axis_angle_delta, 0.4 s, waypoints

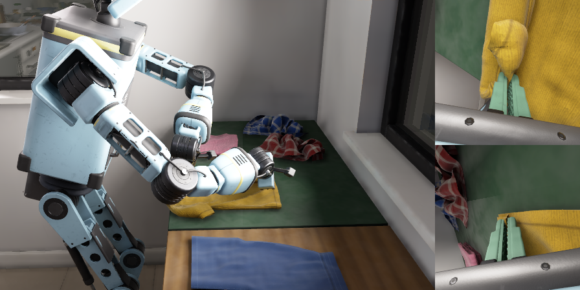R 567 -8 825, 30 73 -61, 0 -64 -77, 3. L 283 -32 830, -1 57 -82, 2 -82 -57, 4. Base. Camera 333 -1433 1533, 3 92 -38, 100 -4 0

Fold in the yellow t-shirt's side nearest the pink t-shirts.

right position: 0.1 0.1 0.0; rotation: -0.28 0.86 0.43 0.1; gripper: 1.3
left rotation: 0.86 0.39 0.32 0.1; gripper: 1.9
base: 0.0 0.0 0.0
